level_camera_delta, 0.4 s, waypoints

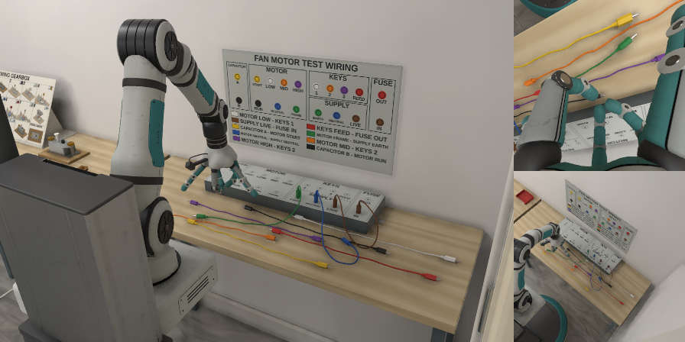R -135 710 1248, 4 100 1, 28 -2 96, 17, tips 0 -16 132, 113 -37 129, 9 13 132, -9 14 133, -112 -36 130. Base. Camera 814, -2 46 89, 100 5 0

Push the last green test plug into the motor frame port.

R455555496499490504499t500499500i500500500m500500500r500500499l499500499 B500500500
